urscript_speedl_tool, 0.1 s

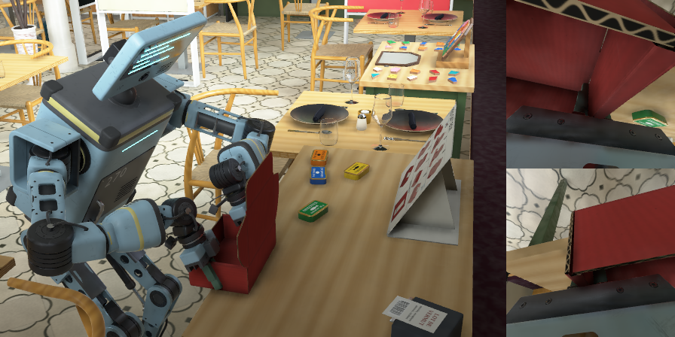R -120 891 1275, 42 90 -14, 31 0 95, 9. L -8 890 1485, 44 89 -14, 30 0 95, 9. Base. Camera 1692, -2 42 91, 100 4 0

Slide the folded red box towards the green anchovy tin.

speedl(in_tool([-0.051, 0.032, -0.020, 0.00, 0.00, 0.00]), a=5) # right
rq_move(239) # right
speedl(in_tool([-0.049, 0.033, -0.020, 0.00, 0.00, 0.00]), a=5) # left
rq_move(239) # left
set_base([0.000, 0.000, 0.00])
